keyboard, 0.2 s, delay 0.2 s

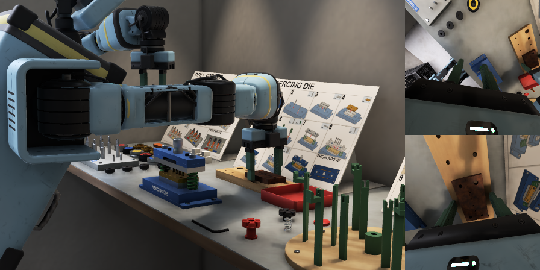R 162 346 1578, 1 100 0, 87 -1 50, 75. L -135 153 1690, 0 100 0, 94 0 -33, 40. Base. Camera 384, 0 15 99, 100 0 0

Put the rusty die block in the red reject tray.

-
